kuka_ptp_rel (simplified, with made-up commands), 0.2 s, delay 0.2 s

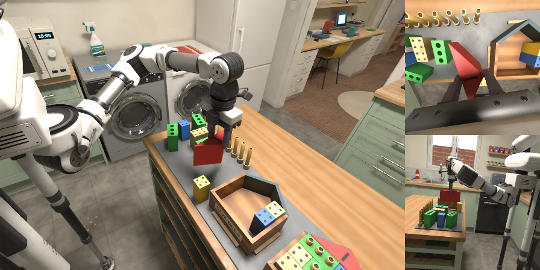R joints -36 111 72 108 64 100 93, 635 -169 198, -1 0 -100, 17 -99 0, 50. Torso joints 607. Base. Camera 316 -536 606, 45 63 -63, 83 -55 4

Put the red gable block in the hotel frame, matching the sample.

PTP_REL {A1 6.29, A2 0.74, A3 3.02, A4 -6.49, A5 0.48, A6 0.25, A7 -14.04}
GRIP(40.1)
SET_torso({t1 -1.5})
